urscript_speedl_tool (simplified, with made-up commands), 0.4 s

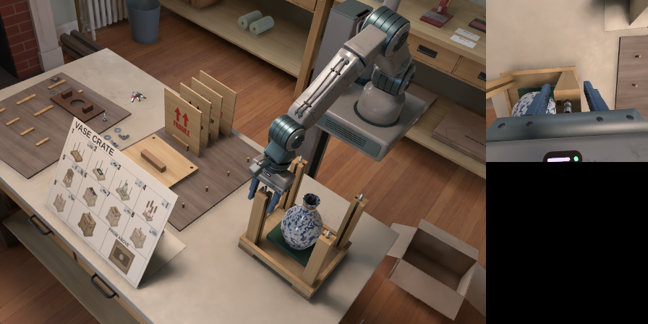R 161 875 752, -13 98 -15, -77 0 64, 56. Base. Camera 1095, 9 70 71, 99 -13 0

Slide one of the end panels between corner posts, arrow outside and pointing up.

speedl(in_tool([0.014, -0.003, -0.085, -0.01, 0.01, 0.00]), a=5)
rq_move(126)
set_base([0.000, 0.000, 0.000])
